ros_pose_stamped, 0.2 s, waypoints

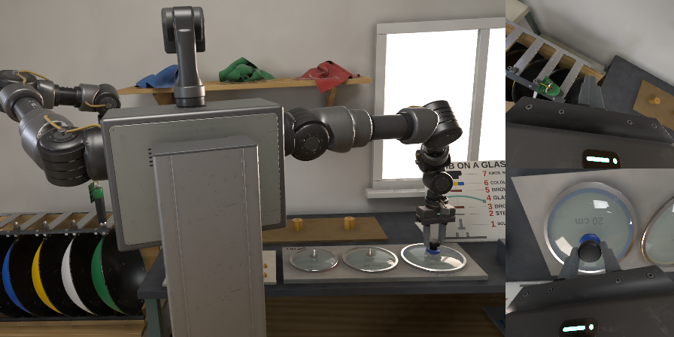R 241 -769 879, 0 -1 -100, 12 99 -1, 39. L 632 200 1168, 70 1 -71, 1 -100 0, 0. Base. Camera -861 87 1497, 94 -22 -26, -24 -97 -5
right_pose: {position: {x: 0.2413, y: -0.7691, z: 0.8786}, orientation: {x: -0.058, y: -0.998, z: 0.003, w: 0.001}}
right_gripper: {position: 0.0386}
left_pose: {position: {x: 0.6319, y: 0.2005, z: 1.1681}, orientation: {x: -0.925, y: -0.002, z: -0.380, w: 0.003}}
left_gripper: {position: 0.0000}
base: {forward: 0.0000, left: 0.0000, turn_left: 0.000}

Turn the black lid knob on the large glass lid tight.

right_pose: {position: {x: 0.2412, y: -0.7686, z: 0.8784}, orientation: {x: -0.310, y: -0.951, z: 0.000, w: 0.003}}
right_gripper: {position: 0.0000}
left_pose: {position: {x: 0.6319, y: 0.2007, z: 1.1680}, orientation: {x: -0.925, y: -0.002, z: -0.380, w: 0.003}}
left_gripper: {position: 0.0004}
